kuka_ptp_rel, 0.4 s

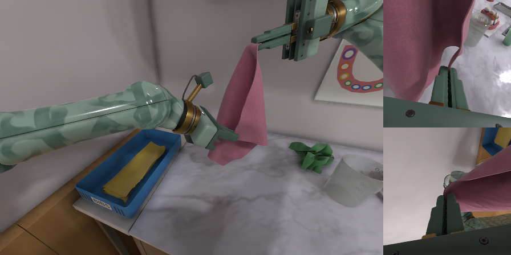R joints 138 79 -84 92 -49 90 -162, 476 -307 418, 23 94 -26, -7 -25 -97, 3. L joints 117 1 -87 88 126 -40 -9, 444 -250 221, -13 -86 -49, -99 16 -2, 2. Torso joints 171. Base. Head -25 32. Camera 228 -38 424, 77 -36 -53, -42 -91 0

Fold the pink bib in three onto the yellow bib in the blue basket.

R: PTP_REL {A1 0.63, A2 0.80, A3 -0.33, A4 4.96, A5 -4.17, A6 -10.85, A7 11.68}
R: GRIP(3.7)
L: PTP_REL {A1 16.25, A2 0.62, A3 -8.43, A4 4.12, A5 -4.10, A6 1.80, A7 14.90}
L: GRIP(2.8)
